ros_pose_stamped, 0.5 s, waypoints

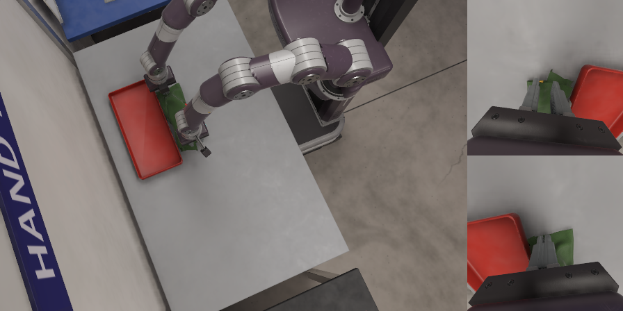R 546 -96 24, 1 0 -100, -100 -1 -1, 2. L 510 126 41, -1 0 -100, 100 1 -1, 25. Base. Camera 514 528 1462, -7 -21 -98, -93 38 -1
right_pose: {position: {x: 0.5460, y: -0.0963, z: 0.0241}, orientation: {x: -0.710, y: 0.704, z: -0.002, w: 0.003}}
right_gripper: {position: 0.0022}
left_pose: {position: {x: 0.5100, y: 0.1261, z: 0.0414}, orientation: {x: -0.705, y: -0.709, z: 0.003, w: 0.004}}
left_gripper: {position: 0.0248}
base: {forward: 0.0000, left: 0.0000, turn_left: 0.000}

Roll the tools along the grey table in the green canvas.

right_pose: {position: {x: 0.5463, y: -0.0965, z: 0.0237}, orientation: {x: -0.710, y: 0.704, z: -0.002, w: 0.003}}
right_gripper: {position: 0.0047}
left_pose: {position: {x: 0.5308, y: 0.1146, z: 0.0227}, orientation: {x: -0.705, y: -0.709, z: 0.003, w: 0.003}}
left_gripper: {position: 0.0247}
base: {forward: -0.0002, left: -0.0001, turn_left: 0.000}
